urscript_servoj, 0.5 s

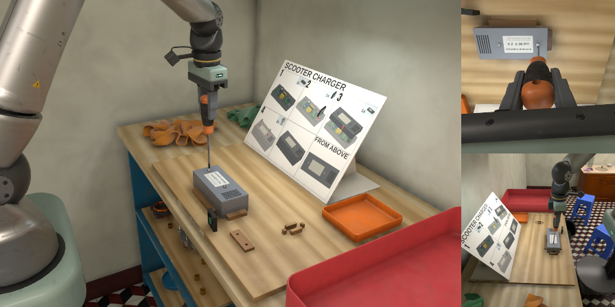R joints -10 25 20 98 -10 58 28, 506 217 1033, 0 0 -100, -9 100 0, 32. Torso joints 535. Camera 119 -633 1391, 42 79 -45, 88 -47 1
servoj([-0.1694, 0.4402, 0.3467, 1.7148, -0.1724, 1.0164, 0.4838])
rq_move(182)
set_torso([0.535])

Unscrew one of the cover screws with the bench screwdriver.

servoj([-0.3476, 0.4224, 0.1119, 1.7160, -0.0538, 1.0079, 1.4723])
rq_move(204)
